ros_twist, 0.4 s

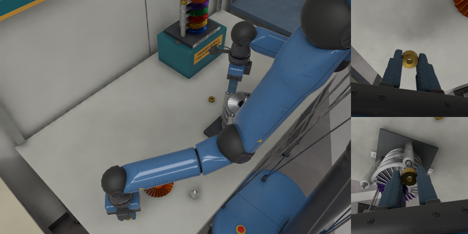R 346 31 215, 0 0 -100, 47 -88 0, 27. L 323 574 69, 0 1 -100, -65 -76 0, 26. Base. Camera -33 725 1004, 43 -45 -78, -73 -68 -1

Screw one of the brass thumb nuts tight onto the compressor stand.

right_twist: {linear: {x: 0.023, y: 0.012, z: -0.030}, angular: {x: -0.02, y: 0.02, z: 0.00}}
right_gripper: {position: 0.000}
left_twist: {linear: {x: 0.000, y: 0.000, z: 0.000}, angular: {x: 0.00, y: 0.00, z: 0.00}}
left_gripper: {position: 0.000}
cmd_vel: {linear: {x: 0.000, y: 0.000}, angular: {z: 0.000}}
